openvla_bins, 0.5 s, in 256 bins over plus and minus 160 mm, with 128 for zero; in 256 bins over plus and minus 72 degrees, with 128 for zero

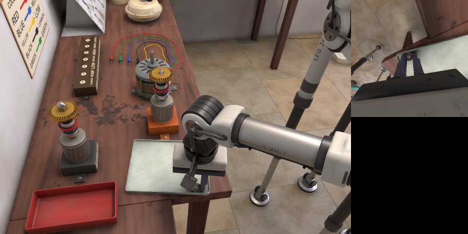R 51 160 683, 0 71 70, -100 -7 6, 17. Camera 609, 1 -72 -70

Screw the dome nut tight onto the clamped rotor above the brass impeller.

127 90 96 128 127 127 0
